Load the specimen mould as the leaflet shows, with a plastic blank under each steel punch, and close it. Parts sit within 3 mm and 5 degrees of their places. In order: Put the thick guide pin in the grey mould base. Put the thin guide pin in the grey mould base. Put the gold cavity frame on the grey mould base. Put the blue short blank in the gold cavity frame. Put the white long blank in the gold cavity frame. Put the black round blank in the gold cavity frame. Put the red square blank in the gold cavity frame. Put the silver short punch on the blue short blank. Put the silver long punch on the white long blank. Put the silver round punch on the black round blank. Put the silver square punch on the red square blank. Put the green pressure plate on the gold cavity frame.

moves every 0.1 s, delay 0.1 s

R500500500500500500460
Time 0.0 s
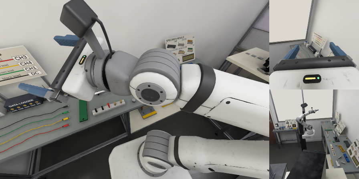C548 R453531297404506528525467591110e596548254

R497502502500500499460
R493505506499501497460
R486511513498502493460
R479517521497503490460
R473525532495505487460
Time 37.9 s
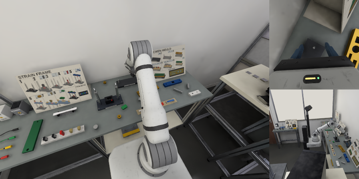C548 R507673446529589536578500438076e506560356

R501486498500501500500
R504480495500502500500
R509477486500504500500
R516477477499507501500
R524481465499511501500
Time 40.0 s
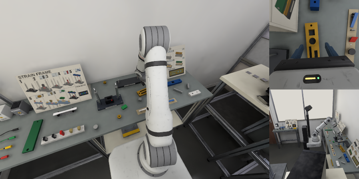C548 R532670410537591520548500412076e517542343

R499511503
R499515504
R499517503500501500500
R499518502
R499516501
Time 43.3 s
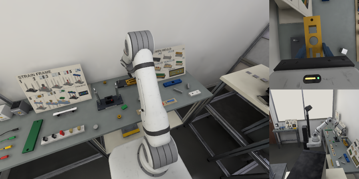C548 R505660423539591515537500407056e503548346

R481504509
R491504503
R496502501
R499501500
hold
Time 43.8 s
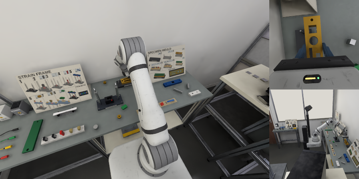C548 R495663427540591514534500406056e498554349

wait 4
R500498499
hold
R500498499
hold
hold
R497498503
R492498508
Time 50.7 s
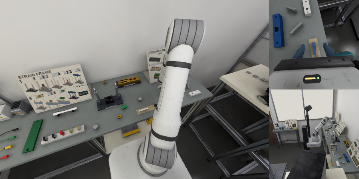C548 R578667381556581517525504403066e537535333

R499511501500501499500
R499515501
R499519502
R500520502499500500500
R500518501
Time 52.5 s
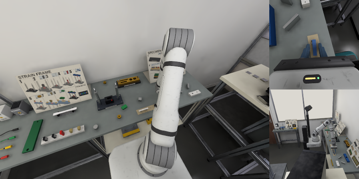C548 R577680381557581516524502403030e539544344

R500499500500500500496
hold
R500500500500500500496
hold
R500500500500500500496
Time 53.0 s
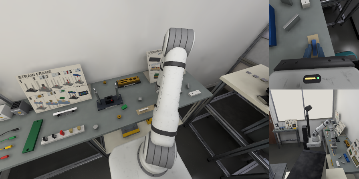C548 R577680382557581516524502403018e539544344

hold
R500499499500500500496
hold
R500500500500500500496
R500499500
R500497500
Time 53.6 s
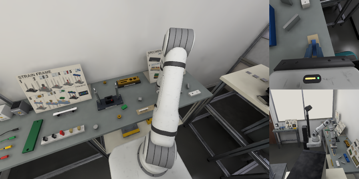C548 R577680381557581516524502403013e539544344

R500491500
R500483500
R498475501
R493471503
R484471507500499501500
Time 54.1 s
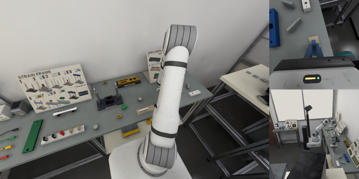C548 R577673382557581516524502403013e537539339

R474474513499499502500
R463480518499499502500
R453488523499499502500
R446495526499498503500
R443497528499498503500
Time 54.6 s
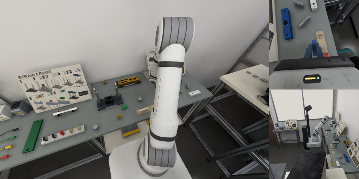C548 R561662389554583516525502403013e527533332

R442498528499498503500
R441499528499499504500
R441499528499499504500
R441499528499498504500
R441498528499498503500
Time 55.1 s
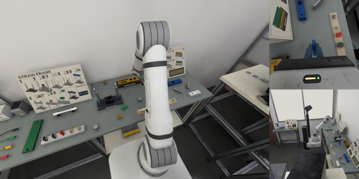C548 R531660403549586515527501404013e513538337

R441498528499498503500
R441498529499498503500
R442498529499498504500
R443499528499499504500
R444500527499499503500
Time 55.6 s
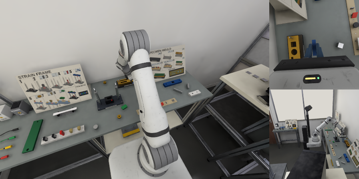C548 R500659417544589515531501405013e499546343

R449502525499498503500
R457506521
R470511515500499502500
R481516511
R491518507
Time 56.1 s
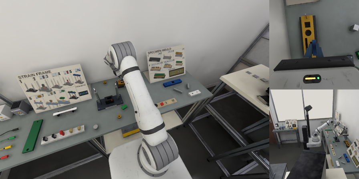C548 R475661428540591514533500405013e488560349

R498518503500500501500
R501514501
R502509500
R501505500
hold
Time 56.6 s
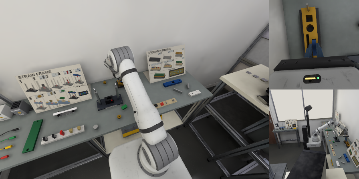C548 R473669430539591514533500406013e486565353

hold
hold
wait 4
R502503500500499500500
R504507501
R503507500
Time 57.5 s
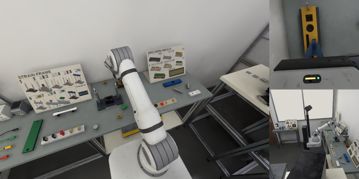C548 R474671430539591514534500406013e486566353

R501504500
R500502500
R500502500
hold
hold
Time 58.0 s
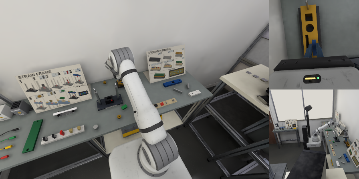C548 R474673430539591514534500406013e486567354

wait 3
R501500500500500500517
hold
hold
R500500500
hold
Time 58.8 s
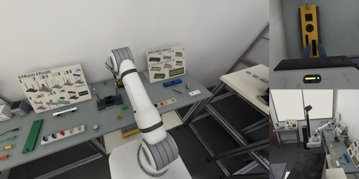C548 R474673430539591514534500406030e486567354

hold
R500499500
R500496500
R500490500
R501482499
R504473496
R509465493
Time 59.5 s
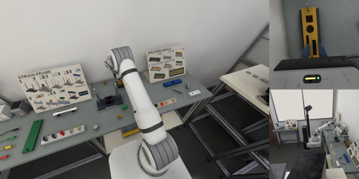C548 R475669430539591514534500406030e487565353

R515462487
R521463479500499501500
R527468470
R531476462
R533486456499500500500
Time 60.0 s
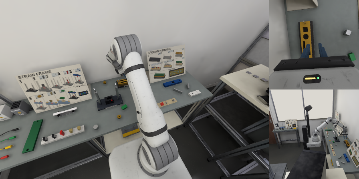C548 R483651422537591515535501406030e494548342

R533495451
R531502447499500501500
R528506445
R527509445
R526512445499500500500
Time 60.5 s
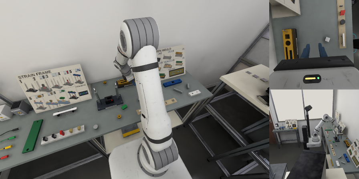C548 R500649397536592515535501406030e504532326

R524514445
R523515445499500501500
R521516449
R518518456
R514520467499499500500
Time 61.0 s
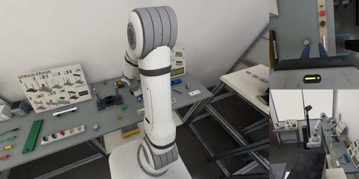C548 R513657369535592514535501406030e510524314

R510519477
R506515486
R502511493
R501507498
R500503500
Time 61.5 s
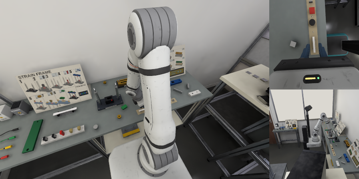C548 R518665358535593514536500407030e510526316

R500501500
hold
hold
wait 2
R500502500
R500506501
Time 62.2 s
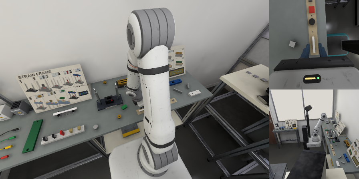C548 R518666358535593514536500407030e509526317

R500511502
R500515502
R500519501
R499520501500501501500
R499518501
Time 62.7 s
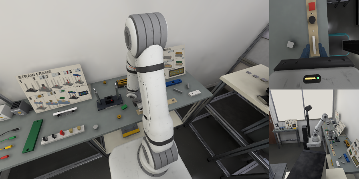C548 R517673358535593514536500407030e507530324

R500514500
R500509500
R500505500
hold
hold
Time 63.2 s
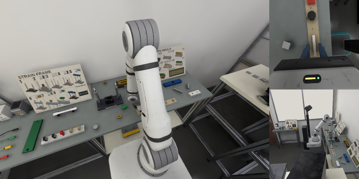C548 R517679359535593513535500406030e505535330

hold
hold
hold
R500500500500500500496
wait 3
R500499500500500500496
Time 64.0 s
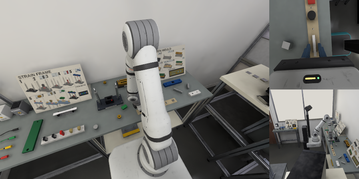C548 R517680359535593513535500406026e504535331

hold
R500500500500500500496
hold
R500500500500500500496
hold
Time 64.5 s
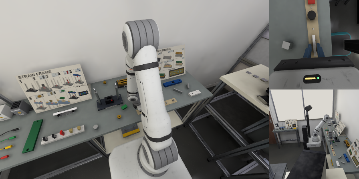C548 R517679359535593513535500406015e505535330

R500500500500500500496
R500500500
R500500500500500500497
hold
hold
hold
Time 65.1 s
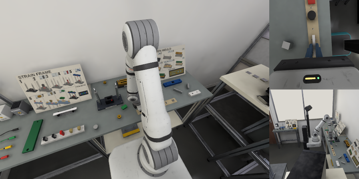C548 R517679359535593513535500406009e504535331

R500498500
R500496500
R500490500
R500482500
R499474504
R496469510
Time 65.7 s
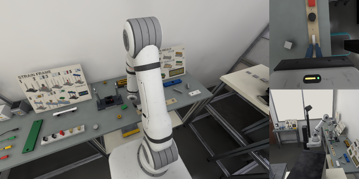C548 R517675359535593513535500406009e506532326

R491468520
R486469531
R481472542
R478477552
R475482558500501500500
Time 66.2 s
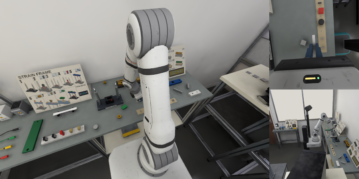C548 R511659371534593513535500406009e509526317

R473484560
R472485560
R471487560
R468491559500501500500
R466495558
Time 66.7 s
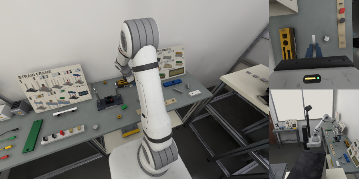C548 R497651401535593513534500406009e503535330

R464502555
R464510551
R466518543
R471525535
R479529525
